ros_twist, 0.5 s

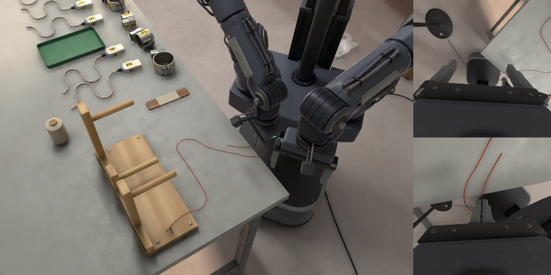R 346 -63 790, 0 -1 -100, -69 -72 0, 2. L 495 63 946, 0 0 -100, 0 -100 0, 110. Camera 1002 17 1708, -55 -21 -81, -37 93 1

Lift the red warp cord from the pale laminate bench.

right_twist: {linear: {x: -0.001, y: 0.000, z: -0.025}, angular: {x: 0.01, y: 0.00, z: 0.04}}
right_gripper: {position: 0.000}
left_twist: {linear: {x: 0.000, y: 0.000, z: 0.000}, angular: {x: 0.00, y: 0.00, z: 0.00}}
left_gripper: {position: 0.110}
